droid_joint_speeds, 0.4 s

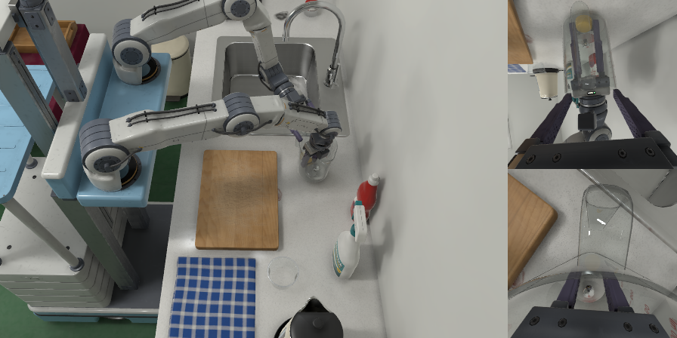R joints -18 83 40 12 61 70, 821 38 931, -10 16 -98, 85 53 0, 34. L joints 9 63 103 109 69 -167, 813 56 1066, 52 -81 -28, 84 54 1, 80. Torso joints 892. Camera 634 -798 2110, 0 56 -83, 100 1 1

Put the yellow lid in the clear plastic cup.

[-0.01, 0.00, 0.00, 0.00, -0.01, 0.01, 0.57, 0.00, 0.00, 0.00, 0.00, 0.00, 0.00, 0.00, 0.000]
